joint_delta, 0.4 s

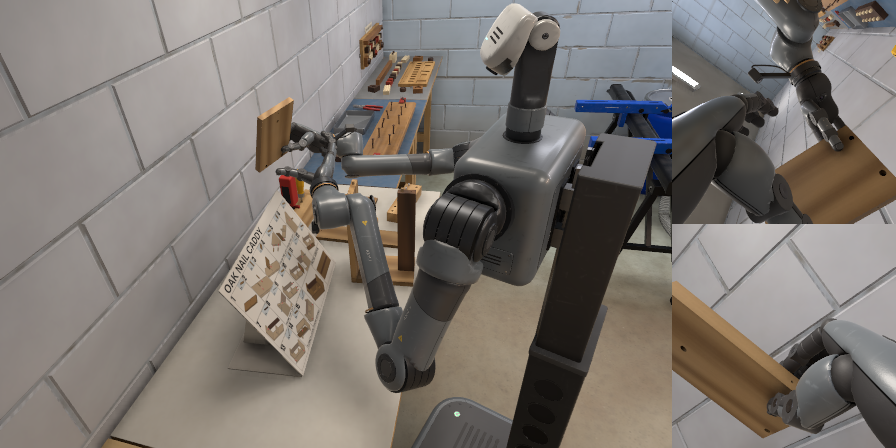R joints 38 34 -39 85 0 18 118, 673 5 389, 7 100 -2, 88 -5 48, 9, tips 17 33 124, 25 59 125, 6 58 124, -13 56 121. L joints 4 23 -24 136 27 -22 -96, 559 62 405, 96 -8 27, 9 99 -5, 96, tips 17 31 110, 31 -124 111, 6 -126 113, -20 -124 109. Torso joints 759. Base. Camera -145 811 892, 52 -64 -57, -81 -58 -8

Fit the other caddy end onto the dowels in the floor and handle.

R518462538373495729424491t508549468i497468483m500485492r501489495 L500500500500500501500500t500500500i500500499m500500500r500500500 B500500500
